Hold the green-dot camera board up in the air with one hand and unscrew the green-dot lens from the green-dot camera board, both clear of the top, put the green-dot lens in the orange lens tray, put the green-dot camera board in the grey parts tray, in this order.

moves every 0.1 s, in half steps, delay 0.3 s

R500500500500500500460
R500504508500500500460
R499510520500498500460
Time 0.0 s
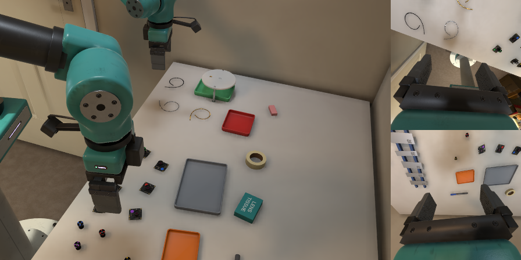C542 R471621346500600500511500599094 L478643484499600500490500400094

R499522542500502500460
R497536566500512500500
R498548588500528500500
R496554598500544500500
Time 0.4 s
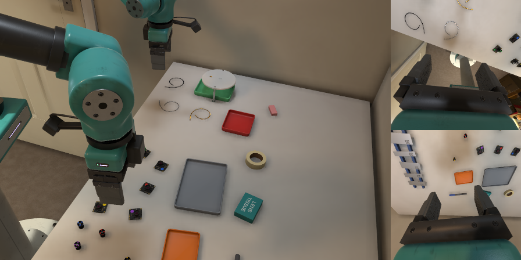C542 R471623351500600500511500599063 L478643484499600500490500400094

R497556602500554500500
R496556603501560499500
R496556603501560499500
R496556603500560500500
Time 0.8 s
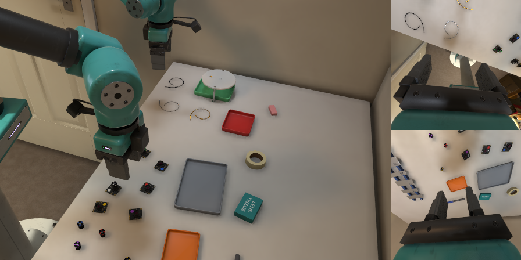C542 R470635371499600500540501592041 L478643484499600500490500400094

R497558605500562500500
R497556605501562499500
R496556603501562499500
R494556605501564499500
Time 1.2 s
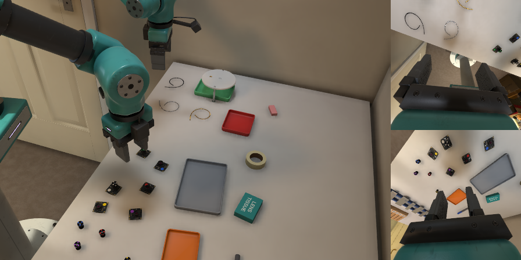C542 R469647394500600499576501565041 L478643484499600500490500400094

R496558603501564499500
R496560603501564499500
R498570588501554501500
R497584569501538501500
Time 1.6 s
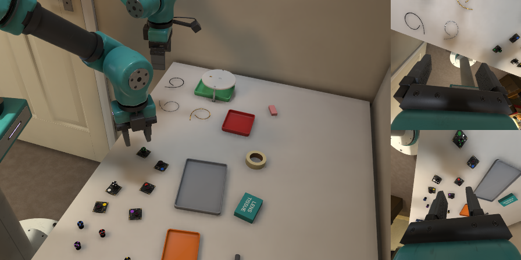C542 R468659416500600500597500522041 L478643484499600500490500400094

R500580541501520499500
R500558517
R500532503
R501512499500498500500
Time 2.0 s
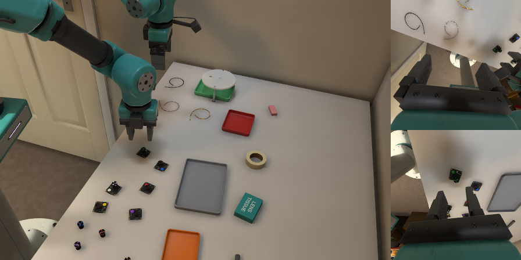C542 R467676432500600500600500493041 L478643484499600500490500400094

R501504499
hold
hold
R500510497500500500486
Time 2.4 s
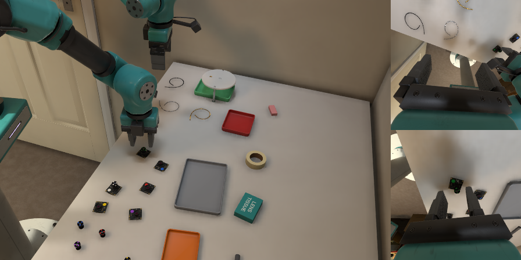C542 R467680432500600500600500493041 L478643484499600500490500400094

R500520497500498500500
R502526496
R502526496500498500500
R503520497
R501514499
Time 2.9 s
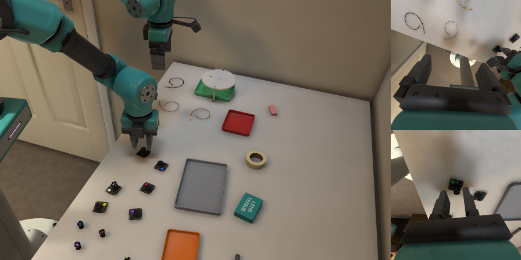C542 R467683431500600500600500494027 L478643484499600500490500400094

hold
R500502500500498500500
hold
R500500500500500500473
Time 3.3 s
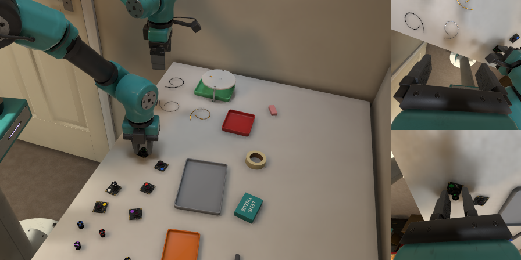C542 R468687431500600500600500495027 L478643484499600500490500400094

hold
hold
hold
hold
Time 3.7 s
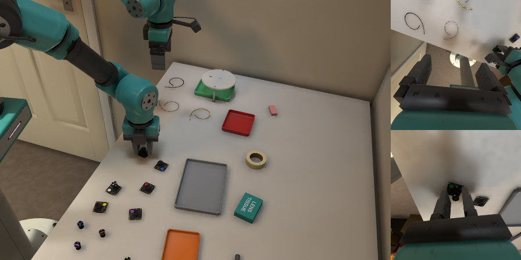C542 R468687431500600500600500495018 L478643484499600500490500400094

hold
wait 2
R500488500500502500500 L502502487497504500463
R500472500503508500500 L504504475494510500500
R501452501516526499500 L507508458484524501500
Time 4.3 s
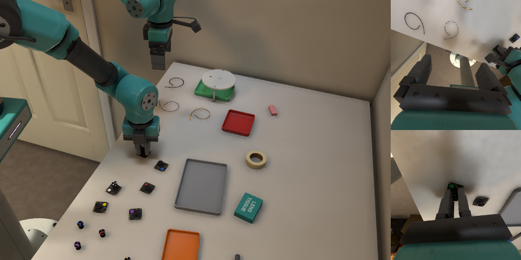C542 R468687431500600500600500495013 L478643484499600500490500400094

R501438501528544501500 L510510447472538499500
R503440500538564505500 L510510438460548496500
R506450497545576513500 L509508437455554493500
R509458495546580520500 L510508438451554489500
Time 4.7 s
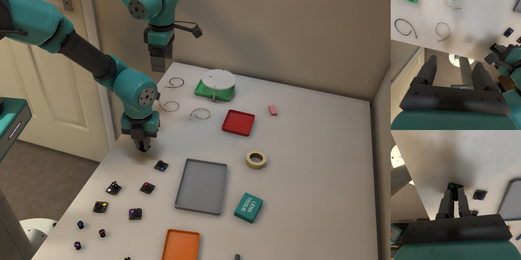C542 R468678431501599511597501477013 L480644476498599488473488404065

R512460492546578525500 L509508439448554483500
R510464488547574532500 L509506439448554477500
R512464483550572538500 L509504439448552472500
R515466481551568545500 L509504439447548467500
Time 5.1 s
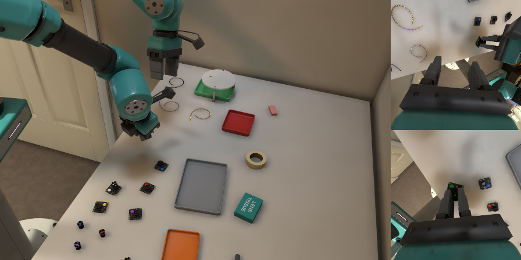C542 R470668430504591541567528431013 L482646462495589455437463432057

R518466475555562550500 L509504439446546463500
R522466468559556554500 L510504441446544457500
R524466464562546554500 L509502442446540452500
R525468457571536554500 L509500442443536446500
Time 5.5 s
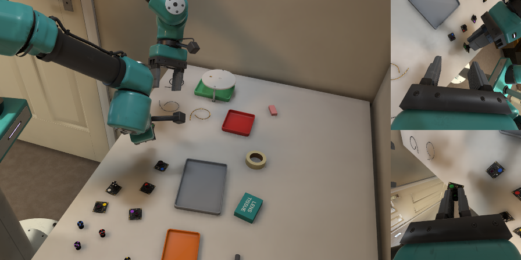C542 R473660426507571570512569428013 L484647449493568427410464475057

R527466450576526552500 L506500442444532440500
R530466444574516543500 L503498442444526438500
R530466441567508533500 L502496441444520435500
R524476453546502517500 L500496434445514433500
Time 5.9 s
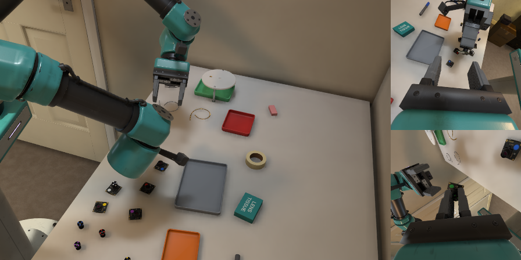C542 R478653417509533594464589473013 L486647436491538408400500510057

R515486466523500503500 L498496425451508439500
R507494485 L495498433468504464500
L494500450
L495500472
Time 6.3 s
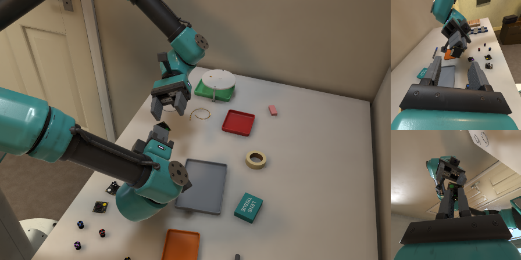C542 R483647407510501599450587504013 L486646422490505401414550511057

L498500486
L499500496
hold
L500500500
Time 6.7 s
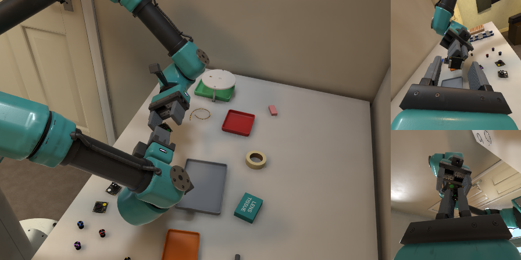C542 R484647407510500599450587505013 L485646414490500401417555508057

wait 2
L499502496500500500487
L497502491
L497500489
L497500489
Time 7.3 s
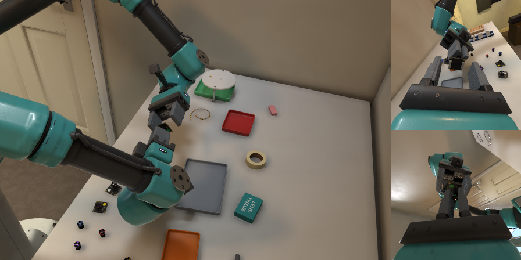C542 R484647407510500599450587505013 L485646414490500401417555508052

L497500491500500503500
L497500494
L500500497
R500500500501500501500
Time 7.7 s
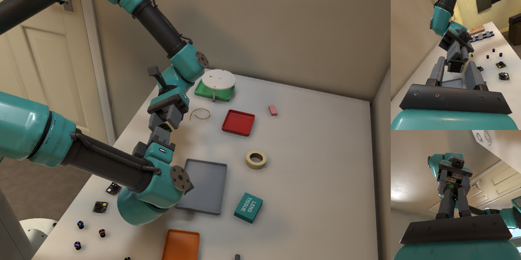C542 R484647407510500599450587505013 L484646412490500401417555508044

hold
L500500500500498500460
L500500500500498500460
L500500500500500500460
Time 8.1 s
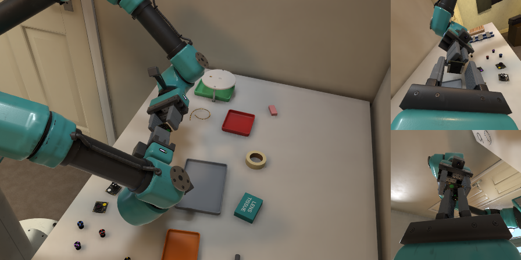C542 R484647407510500599450586505013 L484646411490500401416554508044

L500500500500500500467
hold
hold
R500500500496500455500 L500502500504502543500
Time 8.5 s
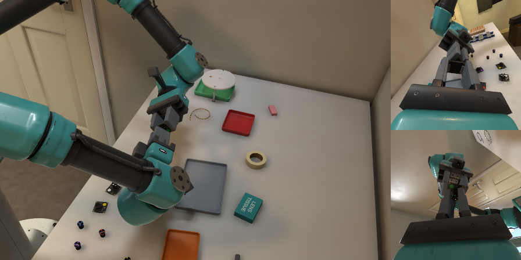C542 R483647407510500599450586505013 L484646411491500400416554508031

R500500500491500412500 L500502500509502588500
R500500500489500395500 L500504500511500605500
R500500500489500395500 L500504500511500605500
R501500499490500394500 L500504500511500605500
R501500499490500394500 L499504499511500605500
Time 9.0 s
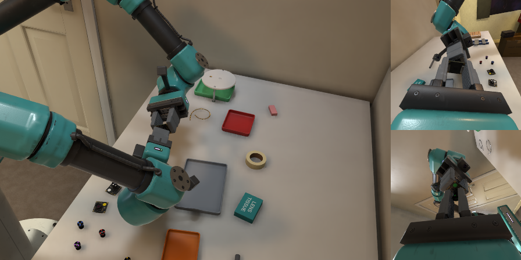C542 R483647407510500600490599501013 L484647411490500400402515509031

R500500500490500394500 L497502500511500605500
R500498500489500395500 L497502500511502605500
R500498500490500396500 L497502500511502605500
R500500500490500394500 L497502500511500608500
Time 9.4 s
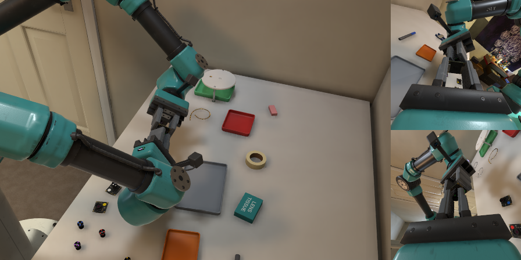C542 R483647407510500600564577494013 L484648411491500400420440507031

R500500500490500394500 L496502501513500606500
R500500500489500395500 L496500501511500605500
R500500500489500395500 L496500501511500605500
R500500500490500394500 L496498501511502605500
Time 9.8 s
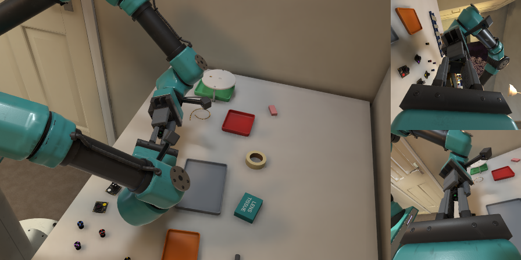C542 R483647407510500600599508490013 L484648411491500400487401502031

R500500500490500394500 L497498500511502605500
R500500500490500394500 L497498500510500606500
R500500500489500395500 L497498500511500605500
R500500500489500395500 L497498500513500606500
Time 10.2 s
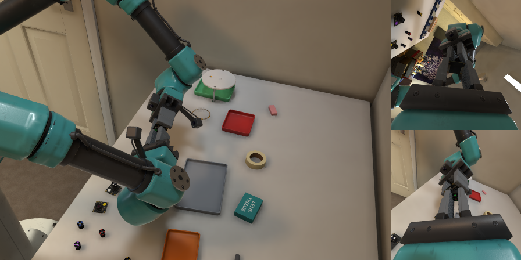C542 R483647407510500599575435492013 L483648411490500400561421494031

R500500500489500395500 L499496499511500605500
R500500500490500394500 L500496500510500606500
R501500499489500395500 L500496500510500604500
R500500497489500395500 L501496499511502605500
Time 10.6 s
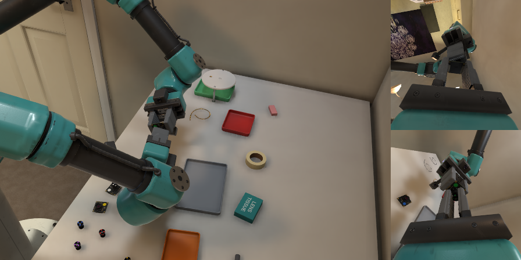C542 R483647407510500599506400499013 L483647411491500400599489491031

R500500497490500396500 L503496500511502605500
R500500497489500395500 L503498500511500605500
R499500499489498395500 L501498501511500605500
R500500497490498394500 L503498503511500605500
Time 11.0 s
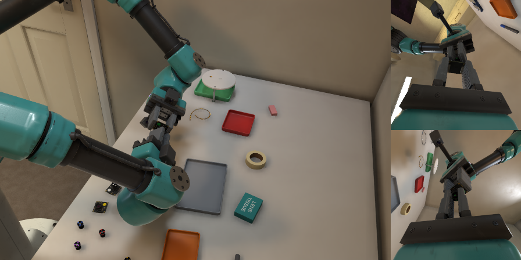C542 R483647406510500599433426507013 L483646411490500400577563492031

R500500497490500394500 L504500502510500606500
R500500497490500394500 L504500502510500606500
R500500497489500395500 L504500502511500605500
R500500497492500422500 L503500503509500577500
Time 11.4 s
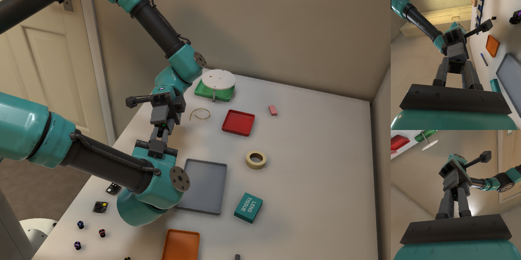C542 R483647406510500600401496510013 L483646411491500400509600499031

R500500497497500465500 L501500501503500535500
hold
hold
R500500497504500545511 L500500503496500455500
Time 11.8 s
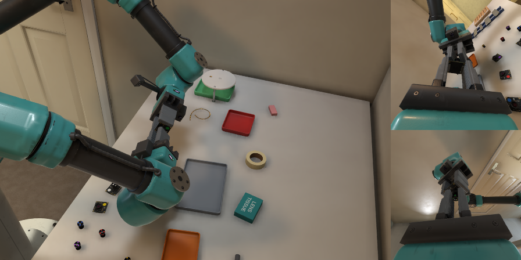C542 R483647406510500600418557508013 L484646411491500400447585505031

R500500497510500589500 L497500503490500411500
R501500499511500608500 L496498501489500392500
R500500500510500606500 L497500500490500394500
R499500501510500606500 L497500500489500395500
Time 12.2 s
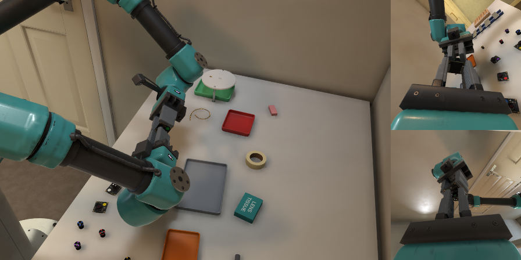C542 R483647406510500600408539509022 L484646411491500400466594503031

R500500500511500605500 L497502500487500396500
R501500501511500605500 L497502500487500394500
R500500500510500606500 L497502500489500392500
R499500501510500606500 L497502500490500394500
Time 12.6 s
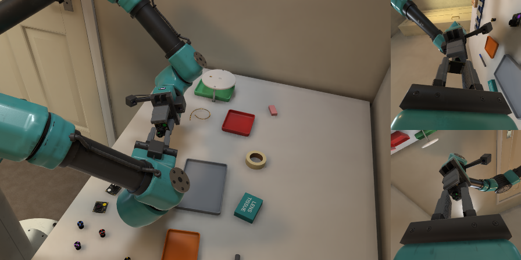C542 R483647406510500600408461509024 L483646411491500400543590496031

R500500500511500605500 L499504501490500396500
R501500501511500605500 L500504500489500395500
R500500500511500605500 L500504500489500395500
R500500500511500605500 L500504500489500395500
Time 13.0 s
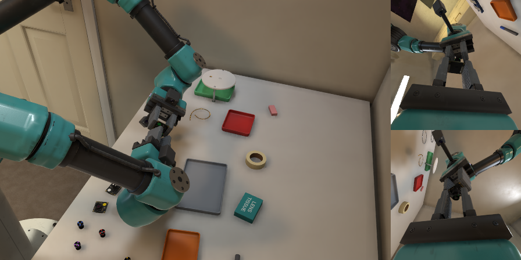C542 R483647406510500599464407504024 L483647411490500400595531491031

R500500500511500605500 L500504500489500395500
R500500500510500606500 L503502500487500394500
R500500500510500606500 L503502500487500394500
R501500501511500605500 L503502500489500395500
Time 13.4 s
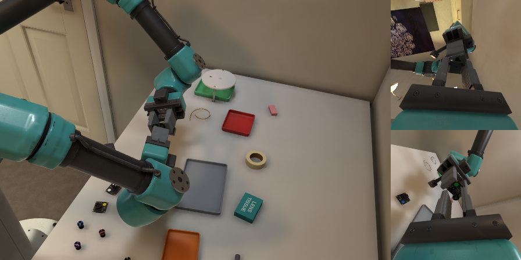C542 R483647406510500599541409496024 L483648411491500400589455492031

R500500503511500605500 L503502500490500394500
R499500501511500605500 L504500499490500396500
R500500500511500608500 L504500499489500395500
R501500499510500606500 L504500499489500395500
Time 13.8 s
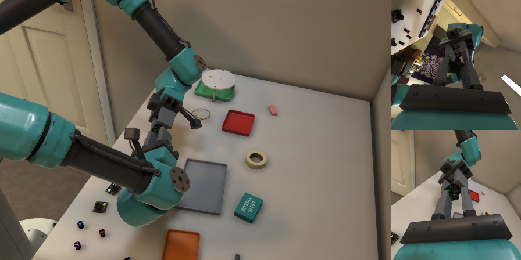C542 R484647406510500599593465491024 L483648411490499400530404498031

R500500500510500604500 L503498500489500395500
R500498500511500605500 L503496500489500392500
R500500500511500605500 L503496500487500394500
R500500500510500604476 L503498500489500398500
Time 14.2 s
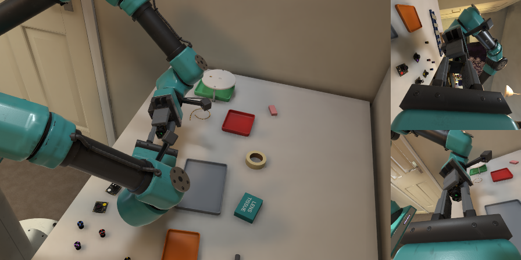C542 R483647406510500600590543491024 L484648411490500400453412505031

R500500500507500571500 L500498500492498430500
R500500500502500528500 L500498500498500472500
L500500500500500494500
R500500500500500500500
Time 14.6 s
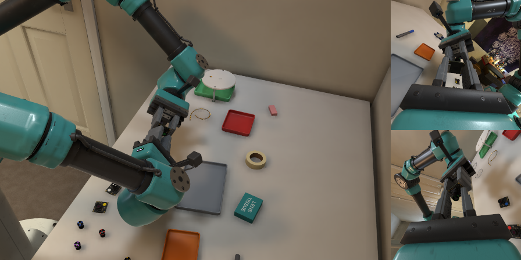C542 R483647406510500600536593496024 L485647411490500400405469510031

hold
hold
hold
R500500500500500497500 L500500500500500503500
